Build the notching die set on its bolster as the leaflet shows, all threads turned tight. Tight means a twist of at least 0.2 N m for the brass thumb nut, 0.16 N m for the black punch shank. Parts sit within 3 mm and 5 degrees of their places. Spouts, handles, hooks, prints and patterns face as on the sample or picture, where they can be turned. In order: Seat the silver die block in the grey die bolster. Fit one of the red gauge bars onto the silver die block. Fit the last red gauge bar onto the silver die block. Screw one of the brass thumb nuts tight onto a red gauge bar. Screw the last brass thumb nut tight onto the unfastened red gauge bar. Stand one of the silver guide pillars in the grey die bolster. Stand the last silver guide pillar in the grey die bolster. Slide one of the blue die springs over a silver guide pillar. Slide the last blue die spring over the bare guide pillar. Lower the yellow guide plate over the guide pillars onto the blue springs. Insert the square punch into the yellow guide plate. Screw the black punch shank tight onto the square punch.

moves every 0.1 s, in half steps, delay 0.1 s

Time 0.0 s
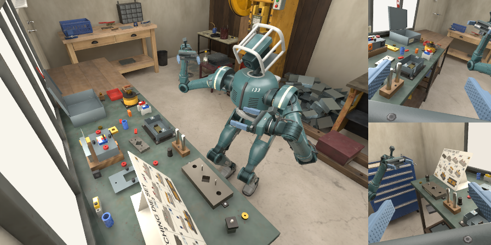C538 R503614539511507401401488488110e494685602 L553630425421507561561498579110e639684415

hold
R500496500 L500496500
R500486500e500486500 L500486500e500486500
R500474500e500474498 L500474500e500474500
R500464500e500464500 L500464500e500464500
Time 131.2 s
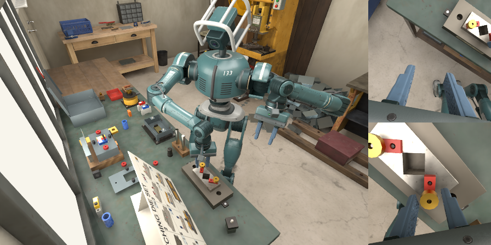C538 R515684401501600501402501482034e462619454 L573639392482595475419500559044e649617422

R500500500500392500500
R500500500500392498500
R500500500500390498500
R500500500500390500500
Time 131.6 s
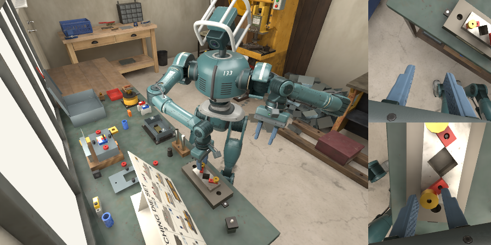C538 R515684401501600501447501415034e462620454 L573639392482595475419500559044e649617422

R500500500498392500500
R500500500498392500500
R500500500500392500500
R500500500500390500500
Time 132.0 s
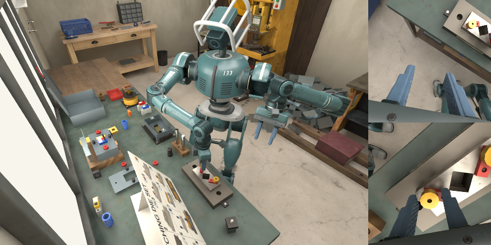C538 R515684401501600500526500404034e462620454 L573639392482595475419500559044e649617422

R502500500500390500500
R500500500500392500500
R500500500500392498500
R500500500500390498500
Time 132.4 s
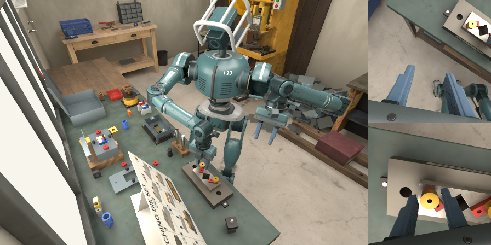C538 R515684401501600501589500454034e462620454 L573639392482595475419500559044e649617422

R500500500498390500500
R500500500498392500500
R500500500500400500500
R500500500500436500500
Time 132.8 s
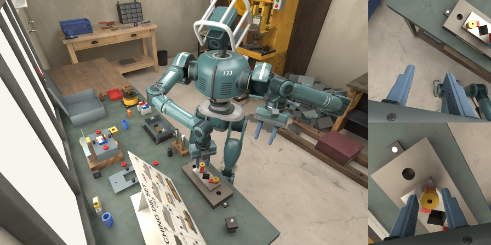C538 R515684401501600500594499535034e462620454 L573639392482595475419500559044e649617422

hold
hold
hold
R500500500500508500465
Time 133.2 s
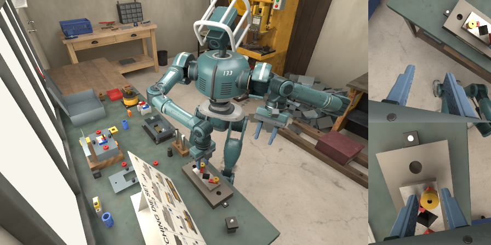C538 R515684401501600501580499560034e462620454 L573639392482595475419500559044e649617422

R500500500500522500500
R500500500500556500500
R500500500500590500500
R500500500502606500500
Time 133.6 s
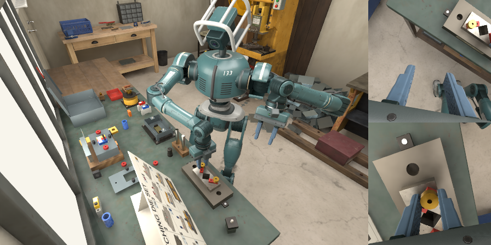C538 R515684401501600501591499541025e462620454 L573639392482595475419500559044e649617422

R500500500502610500500
R500500500500610500500
R500500500500608500500
R500500500502608500500
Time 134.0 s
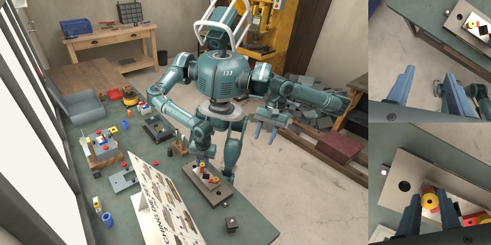C538 R515684401501600500592499461024e462620454 L573639392482595475419500559044e649617422

R500500500502610500500
R500500500502610502500
R498500500502608502500
R498500500502608500500
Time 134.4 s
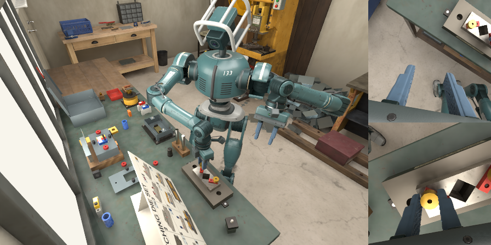C538 R515684401501600501534500406024e462620454 L573639392482595475419500559044e649617422

R498500500500610500500
R500500500502610500500
R500500500502610500500
R500500500502610502500
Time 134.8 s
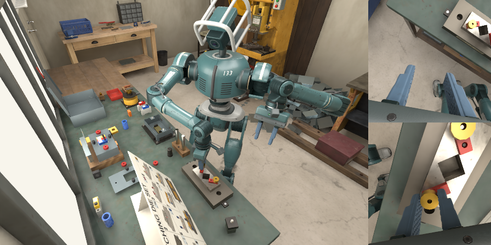C538 R515684401501600500454501411024e462620454 L573639392482595475419500559044e649617422

R500500500502608500500
R500500500500608500500e502492498
R500500500500608500500
R500500500502608500500
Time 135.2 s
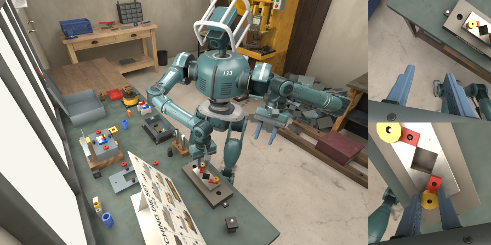C538 R515684401501600501403501474024e462620454 L573639392482595475419500559044e649617421

R500500500502610500500
R500500500500610500500
R500500500500610500500
R500500500502608500500
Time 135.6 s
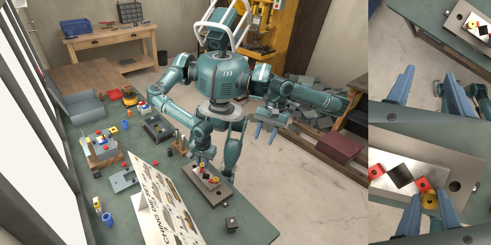C538 R515684401501600500416501554024e462619454 L573638392482595475419500559044e649617421

R500500500502608500500
R500500500502608502500
R500500500502610502500
R500500500502610500500
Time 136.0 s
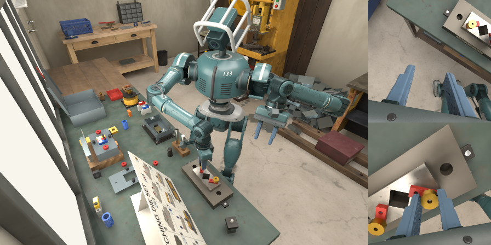C538 R515684401501600501482500598024e462619454 L573639392482595475419500559044e649617421

R500500500500602500500
R500500500500564500500
hold
R500500500502506500500
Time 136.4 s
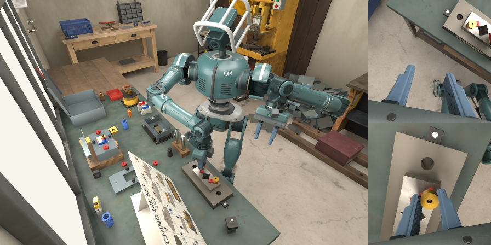C538 R515684401501600500547499588025e462619454 L573639392482595475419500559044e649617421

hold
hold
R500500500500494500510
R500500500500480500509
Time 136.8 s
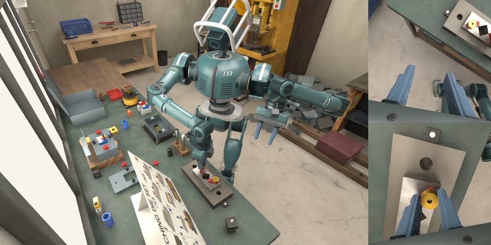C538 R515684401501600501549499587025e462619453 L573639392482595475419500559044e649617421

R500500500500446500500
R500500500500414498500
R500500500500402498500
R500500500500398500500
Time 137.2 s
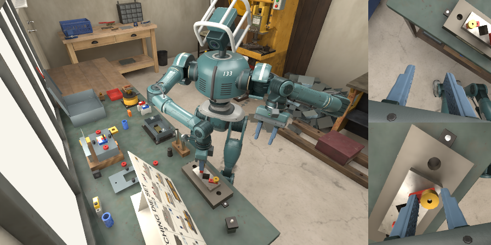C538 R515684401501600501513499599034e462619454 L573639392482595475419500559044e649617421

R500500500498396500500
R500500500498396500500
R500500500500398500500
R500500500500398500500
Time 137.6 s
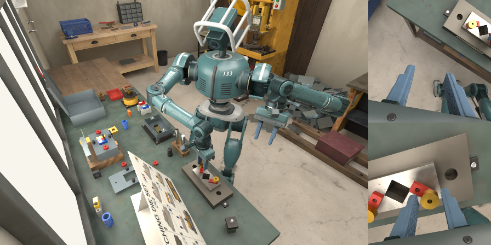C538 R515684401501600500439500579034e462619454 L573639392482595475419500559044e649617421

R500500500500396500500
R500500500498396500500
R500500500498398498500
R500500500500398500500
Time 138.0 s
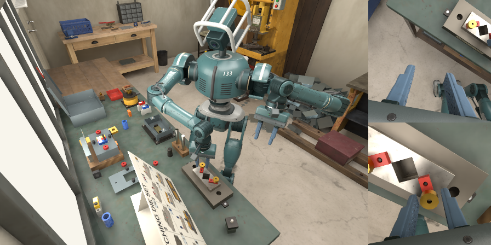C538 R515684401501600501401501513034e462620454 L573639392482595475419500559044e649617421

R500500500500398500500
R500500500500396500500
R500500500498396500500
R500500500498398498500
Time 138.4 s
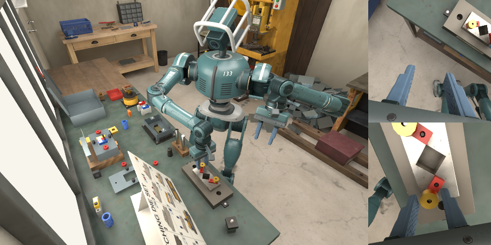C538 R515684401501600501421501439034e462620454 L573639392482595475419500559044e649617421

R500500500500398498500
R500500500500396500500
R500500500500396500500
R500500500500404500500
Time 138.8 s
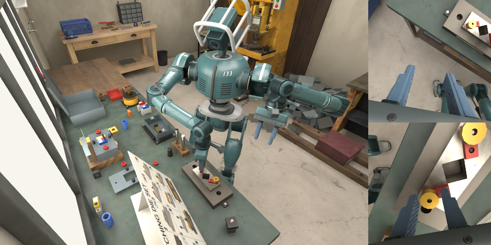C538 R515684401501600501487501401034e462620454 L573639392482595475419500559044e649617421

R500500500500440500500
hold
hold
hold
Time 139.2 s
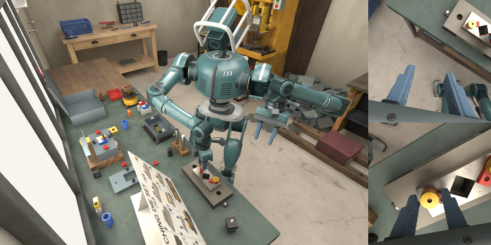C538 R515684401501600501532501405034e462620454 L573639392482595475419500559044e649617421

R500500500500508500466
R500500500500520500500
R500502500500552500500
R500502500500582500500
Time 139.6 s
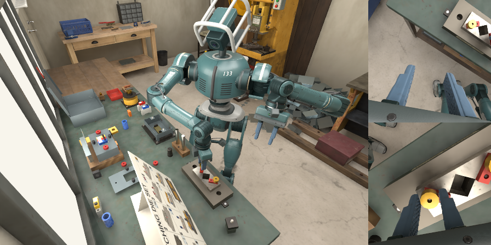C538 R515684401501600501525501403026e462620454 L573639392482595475419500559044e649617421

R500500500500596500500
R500500500500592500500
R500500500500558500500
R500500500500522500500
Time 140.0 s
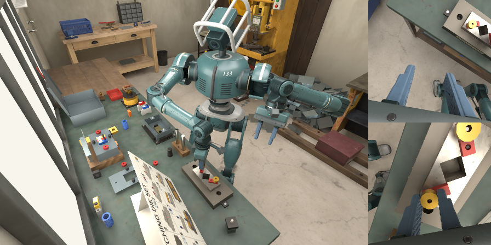C538 R515684401501600500462501408023e462620454 L573639392482595475419500559044e649617421

hold
hold
R500500500502548500500
R500500500502584500500
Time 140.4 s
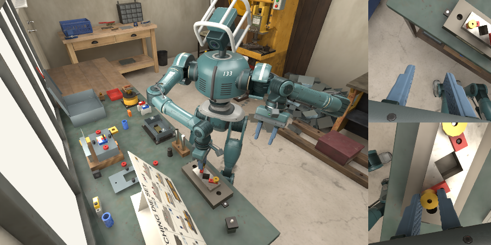C538 R515684401501600500454501411024e462620454 L573639392482595475419500559044e649617421

R500500500500562500500
R500500500500524500500
hold
hold
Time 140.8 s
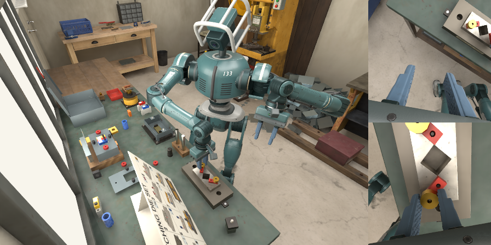C538 R515684401501600501423501437025e462620454 L573639392482595475419500559044e649617421

R500500500500500500519 L500500500500500500494
hold
hold
hold
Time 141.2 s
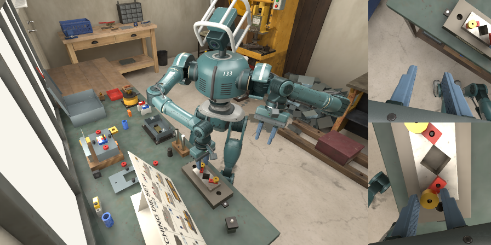C538 R515684401501600501422501437036e462620454 L573639392482595475419500559038e649617421

hold
hold
L496502503
L487504506e492494491
R500496500 L474506513502502498500
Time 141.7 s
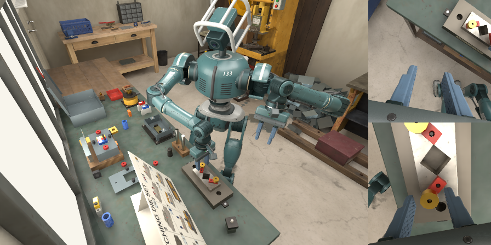C538 R515684401501600501422501437044e462620454 L573639392482595475419500559038e649617421

R500488500 L463508521504502497500
R498472500500502500500 L449514530506502497500
R492452503 L434516537505504495500
R480442514498506500500 L421518543507504495500
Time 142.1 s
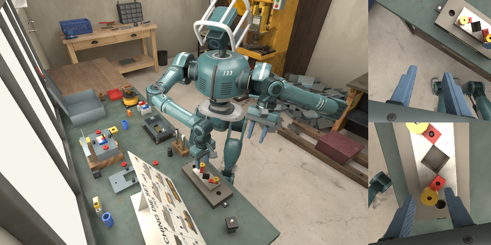C538 R515681401501600501422501437044e461618454 L565641397484596478420500560038e642617415

R461444530496514499500 L415520548507504495500e413492449
R443450543494522499500 L414522550507504495500
R430454552491526498500 L414520550507504495500
R425458555491526498500e451488531 L413522549509504494500e405466473
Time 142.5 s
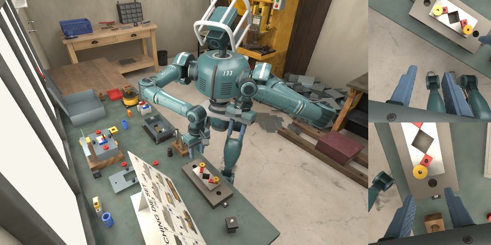C538 R507669407501600497416499446044e451612459 L546645407488598483422501562038e622617404

R421462557491528498500e420476572 L413522549509504494500e405462481
R419464560489528496500 L415520548507504495500
R418466562491530498500 L413520549507506495500
R418466560492530499500 L413520549507504495500
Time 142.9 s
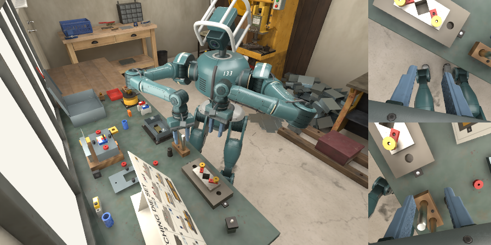C538 R490660419502599489407498464044e432607475 L527650418492599489424501564038e600612399

R419466558492528499500 L415520548507504495500
R419466560491528498500 L417520548507504495500
R418464560491528498500 L419520545508504497500
R418466560492528499500 L428518540508504497500
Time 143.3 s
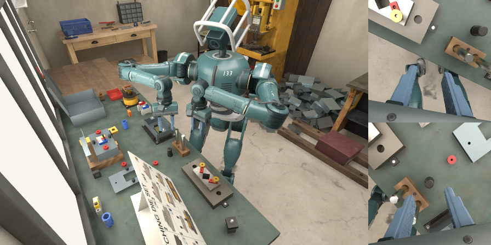C538 R472652433500598481401497486044e420605497 L508655428497600495426501567038e576613401

R419466560492530499500e477498606 L443514533506504497500
R419466558491530498500 L460510524504502497500
R421466557491528498500 L472506515
R430470552494524499500 L483504509502500500500
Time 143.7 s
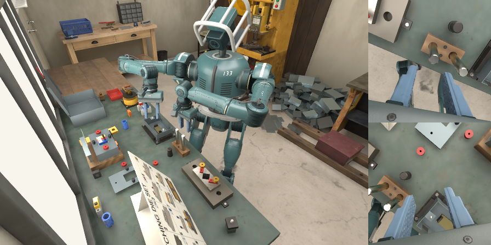C538 R453644446496597474400498509044e414606521 L495658435500600499427501569038e562615406

R443474541494520499500
R457482530496514501500
R471488520498510500500
R486494511
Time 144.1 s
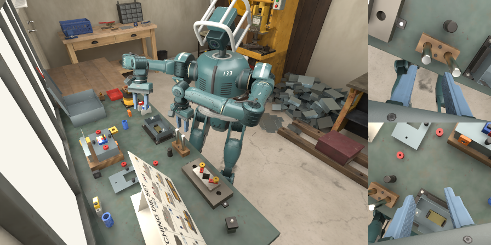C538 R440639455493595471403500524044e414609537 L492658437501600500427500569038e560615407

R494498503500502500500
hold
R500500500
hold
L500504498
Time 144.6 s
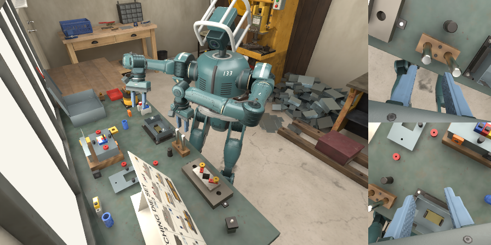C538 R438638457492595470404500527044e414609539 L493658436500600500427500569038e560615407

L499510496
L499522492
L500534488
L500542490
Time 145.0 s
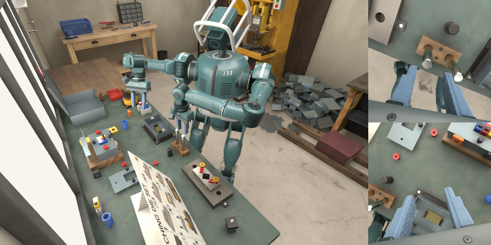C538 R438638457492595470404500527044e414609539 L492662435500600500427500569038e560616407

L501546494
L500544498
L500540500
L500532502
